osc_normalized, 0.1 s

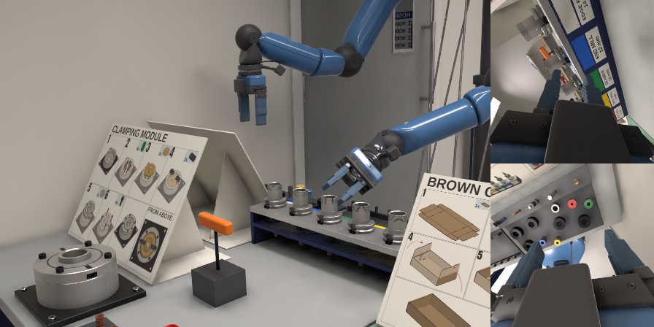R 591 -246 239, 0 0 -100, 0 -100 0, 94. L 583 144 111, 90 29 -32, -43 50 -75, 35. Base. Camera 1239 1097 427, -41 -89 -21, -90 43 -5

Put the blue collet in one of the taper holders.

[0.000, 0.000, 0.000, 0.000, 0.000, 0.000, -1.00, -0.044, -0.148, -0.016, -0.268, 0.056, 0.144, 0.31, 0.000, 0.000, 0.000]
